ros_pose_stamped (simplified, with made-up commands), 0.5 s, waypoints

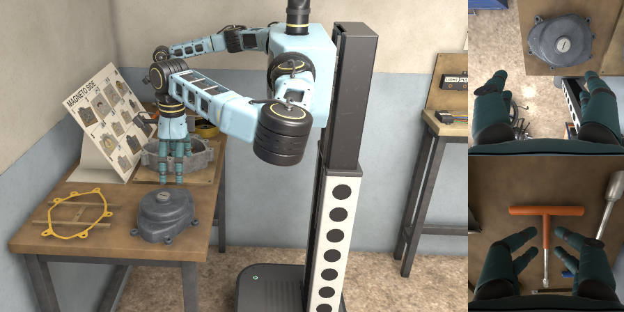R 537 -436 879, -1 1 -100, -8 -100 -1, 25, tips 18 -21 131, 19 21 131, -19 21 131, -19 -21 131. L 344 318 1035, 0 0 -100, 0 -100 0, 112, tips 19 66 131, 19 -66 131, -19 -66 131, -19 66 131. Base. Camera 157 1164 1520, 5 -88 -47, -100 -6 0
right_pose: {position: {x: 0.5372, y: -0.4363, z: 0.8794}, orientation: {x: -0.999, y: 0.040, z: 0.003, w: 0.004}}
right_gripper: {position: 0.0252}
right_thumb: {thumb_x: 0.0184, thumb_y: -0.0205, thumb_z: 0.1309}
right_index: {index_x: 0.0186, index_y: 0.0209, index_z: 0.1309}
right_middle: {middle_x: -0.0186, middle_y: 0.0210, middle_z: 0.1312}
right_ring: {ring_x: -0.0186, ring_y: -0.0211, ring_z: 0.1307}
left_pose: {position: {x: 0.3443, y: 0.3180, z: 1.0352}, orientation: {x: -1.000, y: 0.000, z: 0.001, w: 0.000}}
left_gripper: {position: 0.1117}
left_thumb: {thumb_x: 0.0186, thumb_y: 0.0661, thumb_z: 0.1310}
left_index: {index_x: 0.0186, index_y: -0.0661, index_z: 0.1310}
left_middle: {middle_x: -0.0186, middle_y: -0.0661, middle_z: 0.1310}
left_ring: {ring_x: -0.0186, ring_y: 0.0661, ring_z: 0.1310}
base: {forward: 0.0000, left: 0.0000, turn_left: 0.000}

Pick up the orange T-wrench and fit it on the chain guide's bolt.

right_pose: {position: {x: 0.5372, y: -0.4363, z: 0.8563}, orientation: {x: -0.999, y: 0.040, z: 0.003, w: 0.004}}
right_gripper: {position: 0.0257}
right_thumb: {thumb_x: 0.0181, thumb_y: -0.0207, thumb_z: 0.1308}
right_index: {index_x: 0.0186, index_y: 0.0213, index_z: 0.1308}
right_middle: {middle_x: -0.0186, middle_y: 0.0211, middle_z: 0.1311}
left_pose: {position: {x: 0.3443, y: 0.3180, z: 1.0351}, orientation: {x: -1.000, y: 0.000, z: 0.002, w: 0.000}}
